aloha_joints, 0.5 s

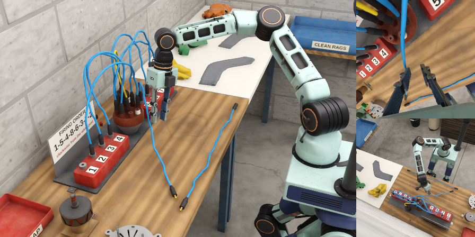R joints -132 -57 -101 88 -48 74 56, 577 25 127, 5 19 -98, -39 -90 -19, 34. Torso joints 313. Base. Camera 52 1094 924, 32 -76 -56, -93 -38 -2
[-2.309, -0.989, -1.761, 1.532, -0.841, 1.288, 0.980, 0.25, 0.313, 0.000, 0.000, 0.000]

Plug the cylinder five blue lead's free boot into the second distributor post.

[-2.447, -1.079, -1.780, 1.464, -0.633, 1.407, 1.205, 0.24, 0.312, 0.000, 0.000, 0.000]
